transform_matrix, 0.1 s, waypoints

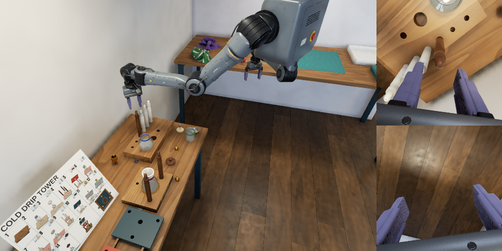R 329 -380 910, 0 0 -100, 58 82 0, 94. L 569 491 994, 0 -1 -100, 42 91 -1, 46. Base. Camera -439 1129 1763, 54 -57 -62, -73 -68 -1
right matrix: -0.817 0.576 -0.001 0.329 0.576 0.817 0.005 -0.380 0.004 0.003 -1.000 0.910; gripper: 0.094
left matrix: -0.907 0.422 0.002 0.569 0.422 0.907 -0.008 0.491 -0.005 -0.006 -1.000 0.994; gripper: 0.046
base: 0.000 0.000 0.000

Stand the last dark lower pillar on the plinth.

right matrix: -0.817 0.576 -0.001 0.330 0.576 0.817 0.005 -0.379 0.003 0.003 -1.000 0.910
left matrix: -0.907 0.421 -0.002 0.569 0.421 0.907 -0.001 0.491 0.001 -0.002 -1.000 0.972
